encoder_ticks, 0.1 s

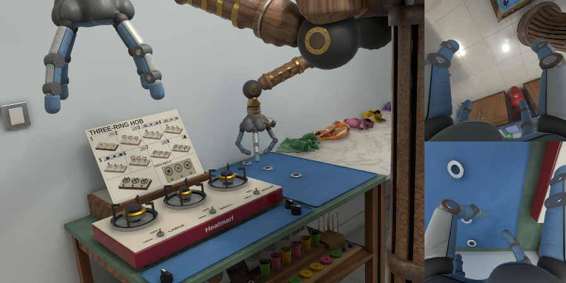R joints 69 85 -113 100 81 -68 8, 614 -469 124, -1 1 -100, 91 42 0, 52, tips 0 -36 168, 142 0 161, 0 35 166, -146 0 157. L joints -6 112 72 116 -118 -96 -25, 359 623 581, 0 0 -100, 0 -100 0, 195, tips 0 110 179, 110 0 179, 0 -110 179, -110 0 179. Torso joints 445. Base. Camera -171 1145 661, 51 -82 -25, -86 -51 -10
2839,3020,757,3186,2972,1277,2140,52,0,-36,168,142,0,161,0,35,166,-146,0,157,1981,3328,2865,3363,706,960,1765,195,0,110,179,110,0,179,0,-110,179,-110,0,179,445,0,0,2048

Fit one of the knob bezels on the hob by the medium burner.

2847,3015,748,3159,2971,1288,2109,53,0,-36,167,147,0,157,0,36,166,-146,0,157,1981,3328,2865,3364,706,960,1765,195,0,110,179,110,0,179,0,-110,179,-110,0,179,445,0,0,2048
